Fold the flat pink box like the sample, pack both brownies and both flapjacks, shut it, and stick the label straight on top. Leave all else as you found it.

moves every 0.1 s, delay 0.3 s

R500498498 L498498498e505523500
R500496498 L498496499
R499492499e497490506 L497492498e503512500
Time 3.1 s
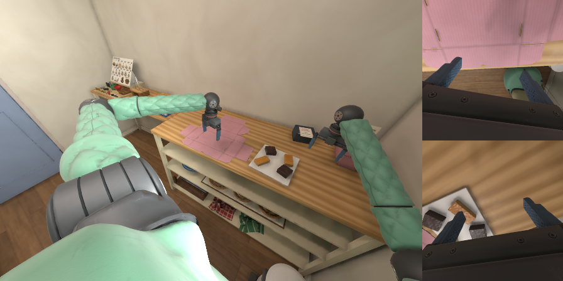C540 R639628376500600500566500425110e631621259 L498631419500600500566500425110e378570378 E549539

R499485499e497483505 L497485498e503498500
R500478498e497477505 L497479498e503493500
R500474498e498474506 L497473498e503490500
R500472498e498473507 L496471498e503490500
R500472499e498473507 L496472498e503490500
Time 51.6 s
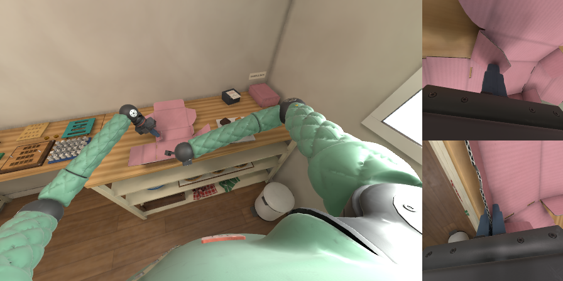C550 R462673365488586549479449584002e587596370 L414664395541591511588458522000e349635272 E485549

L493488449e478491463
L497493448e481492462
L502497448
L505501447
L507506450
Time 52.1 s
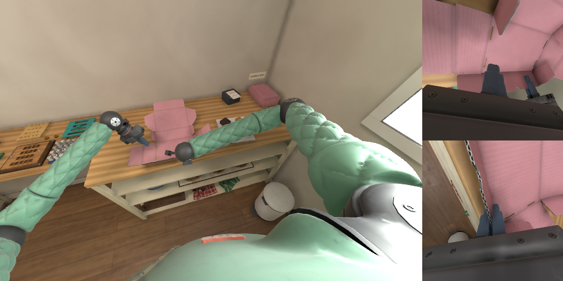C550 R462673365487586549479449584002e587596371 L409655370541591511588458522000e336631251 E485549

L507516460
L505525472
L503530487
L500529498
L494514509
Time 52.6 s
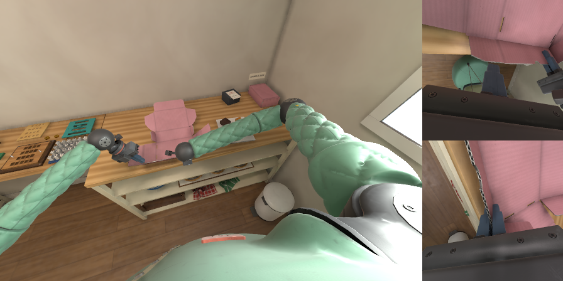C550 R463673366487586549479449584002e588596371 L410657346541591511588458522000e328627229 E485549

L489496516
L490488522
L495487525
L503488526
R502502499 L510490526
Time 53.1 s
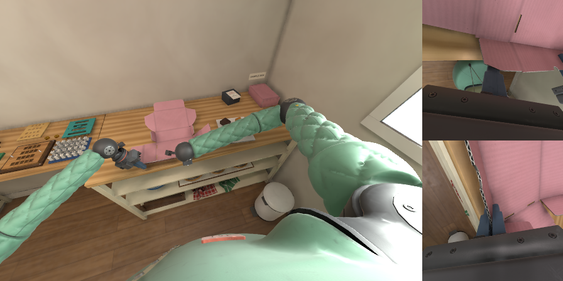C550 R463673366487586549479449584003e588596371 L408669345541591510588458522000e329629227 E485549

L519492524
L524495519
L528499512
L531502506
L531503499
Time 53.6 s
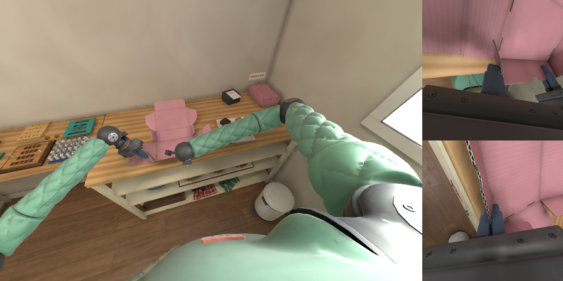C550 R463673366488586549480449584002e587596371 L411664358541591510588458522000e334632241 E485549

L528504492
L523504488
L516503489
L504496496
L494488503
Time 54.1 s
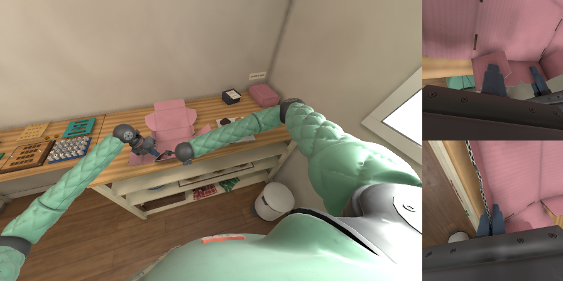C550 R463673365488586549480449584002e587596371 L425665360541591510588458522000e341638248 E485549

L489480505
L490475503
L492473500
L494475499500502501510
L492481504502511503500
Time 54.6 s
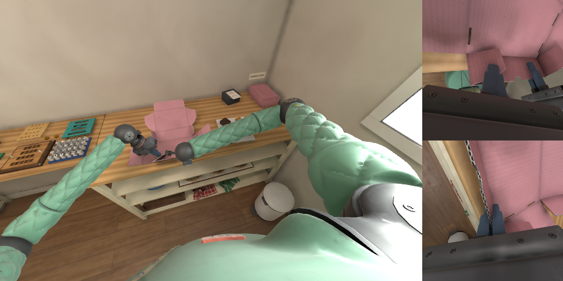C550 R462673366487586549479449584002e587596371 L426662359541591510588458522000e340638248 E485549

L489486511503521505520
L488489515504525507500
L487489516504526507510
L487491515504526507500
L487491516504526507510
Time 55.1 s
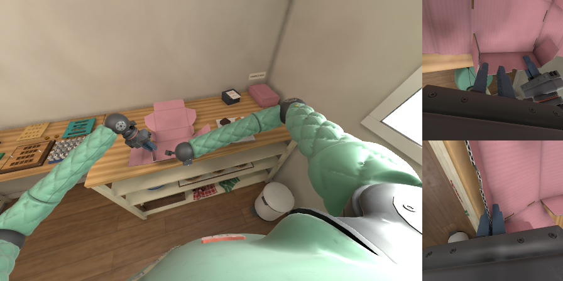C550 R462673366487586549479449584002e587596371 L421651362539592506592461507020e337631254 E485549

L489493517504526508500
R501502499498500499500 L491495518504525507510
R501502501492500498500 L492498519505526507500
R501501502486500496500 L493501520505526507509
R501501503483500495500 L495504522505526508500
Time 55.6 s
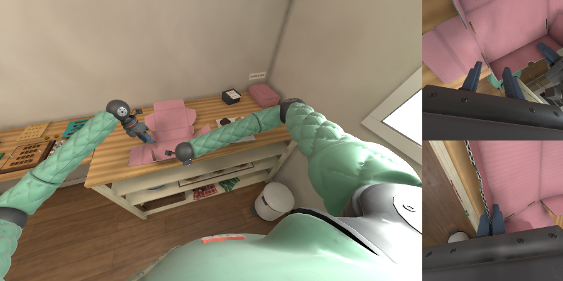C550 R463673365487586549479449584003e587596371 L414647371527596497588474460040e336622266 E485549

R501502503482500495500 L496506524504526508510
R501502502482501495500 L497507525504526507500
R501502502483501496500 L497508525505526507509
R501503502483500496500 L498508524505525507500
R501503501484500496500e491500502 L498506522504523507500
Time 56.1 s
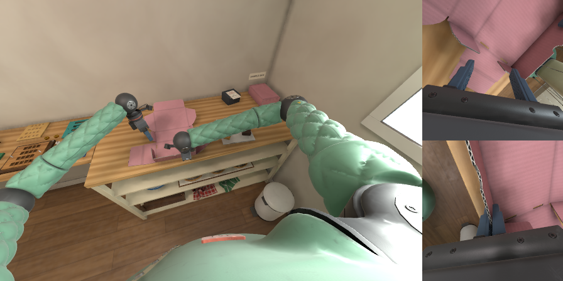C550 R462672367493596528476471593003e587593372 L410649382512599495561489422069e339616278 E485549

R501503500490500497500 L500503514503515504500
R501503499 L500500504
hold
L501498499
L501500500500500501500
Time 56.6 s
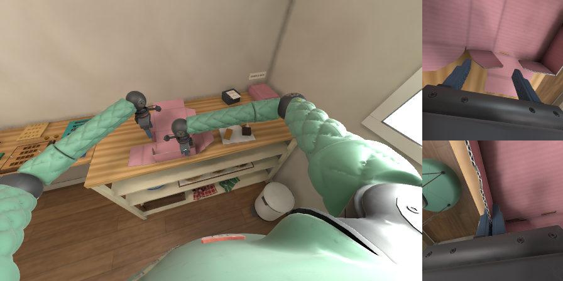C550 R462672368499600500475499597003e585591372 L408653394500600499525499403078e342612287 E485549

L501508502
L500517503500500500503
L499522503
L499519502500500500497
L502506495
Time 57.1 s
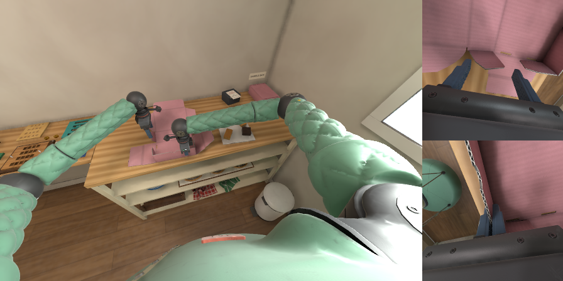C550 R462672368499600501476499597002e585591372 L408654395500600500524500403078e343612287 E485549

L505493486501500500487
L506488481
L505490479500500500495
L506493479
L507496478500500500496
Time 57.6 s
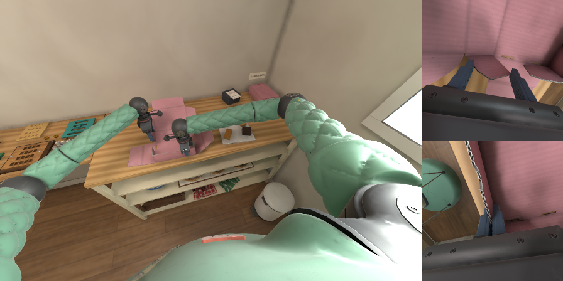C550 R462672368500600501476499597002e585591372 L408661393500600500524500403068e343615285 E485549

L506501478
L505504479499500500496
L506506481
L505506484
L503506490
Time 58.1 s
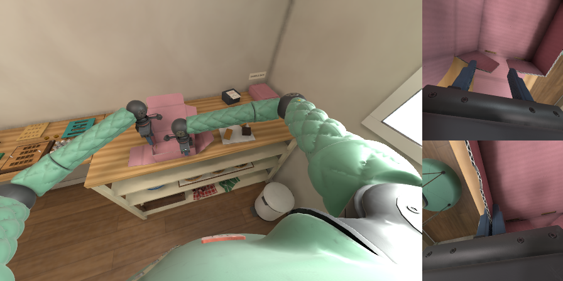C550 R462672368500600501475499597002e585591372 L411658382500600501524501403060e339615279 E485549

L502505495
L501505499
L501506500
hold
hold
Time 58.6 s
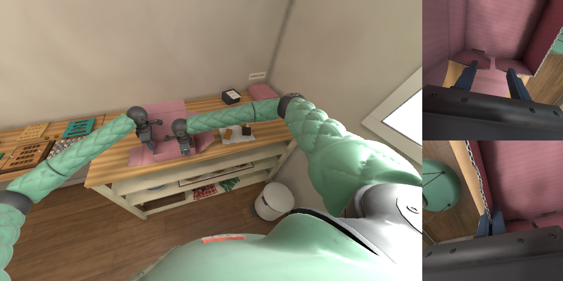C550 R462672368499600501475499597002e585591373 L412661376500600501524501403055e337617275 E485549

R501499500500500500500
hold
hold
hold
hold
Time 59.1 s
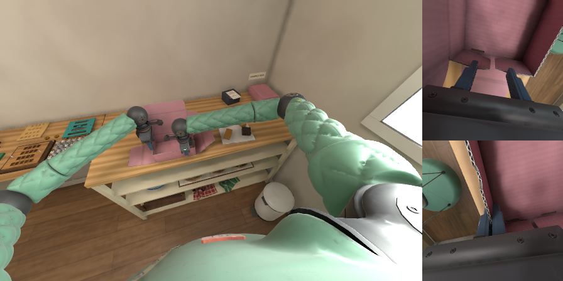C550 R462672369500600500475499597002e585591373 L412661376500600500524500403054e337617275 E485549

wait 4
R501499499500500500517
hold
hold
hold
R501491499
R501477498
R503465498500502500500
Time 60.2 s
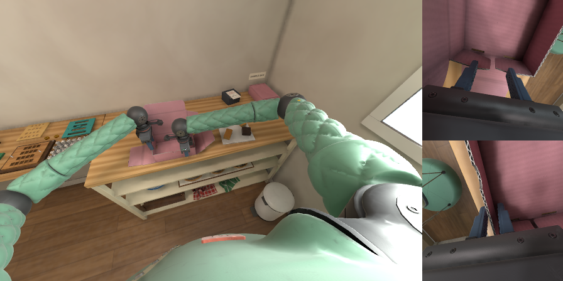C550 R462672368500600500475500597020e585591373 L412661376500600500524500403054e337617275 E485549

R508460499500504501500
R520462501501510503500
R536470504503518505500e544488490
R545480505504523507500e553491484
R545483508504526508500
